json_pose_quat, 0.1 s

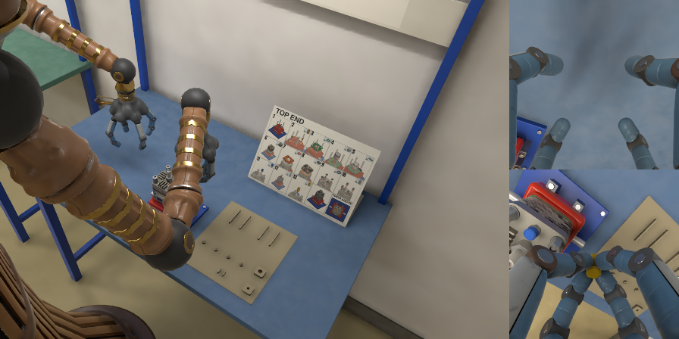R 547 19 198, 1 0 -100, 22 -98 0, 11, tips 0 -16 178, 16 0 178, 0 15 178, -15 0 178. L 499 396 115, 0 0 -100, -1 100 0, 101, tips 0 60 179, 61 0 179, 0 -60 179, -60 0 179. Base. Camera 73 -745 1108, 49 52 -69, 78 -62 9
{"right": {"position": [0.547, 0.019, 0.198], "rotation": [0.000, -0.994, -0.110, -0.005], "gripper": 0.011, "thumb": [0.000, -0.016, 0.178], "index": [0.016, 0.000, 0.178], "middle": [0.000, 0.015, 0.178], "ring": [-0.015, 0.000, 0.178]}, "left": {"position": [0.499, 0.396, 0.115], "rotation": [0.002, 0.005, -1.000, 0.000], "gripper": 0.101, "thumb": [0.000, 0.060, 0.179], "index": [0.061, 0.000, 0.179], "middle": [0.000, -0.060, 0.179], "ring": [-0.060, 0.000, 0.179]}, "base": [0.000, 0.000, 0.000]}

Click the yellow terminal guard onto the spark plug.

{"right": {"position": [0.516, 0.048, 0.226], "rotation": [-0.001, -0.988, -0.153, 0.000], "gripper": 0.000, "thumb": [0.000, -0.002, 0.169], "index": [-0.006, 0.000, 0.164], "middle": [0.000, -0.007, 0.165], "ring": [0.006, 0.000, 0.164]}, "left": {"index": [0.062, 0.000, 0.179]}}
